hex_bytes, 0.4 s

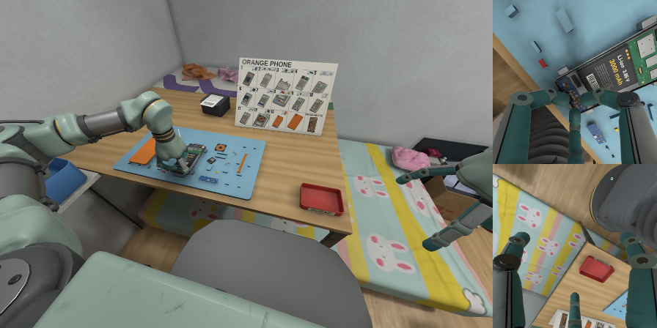R 377 303 141, 0 100 0, -97 0 26, 142, tips 0 -82 147, 71 41 147, -71 41 147. L -244 466 390, 0 100 0, 25 0 97, 18, tips 0 17 133, 15 -9 132, -15 -9 132. Base. Camera 500, 0 75 66, 100 0 0

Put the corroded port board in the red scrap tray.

80080080080080080000080080080080080080080080080080180985E800800800DED800800800800800800800800800800800800
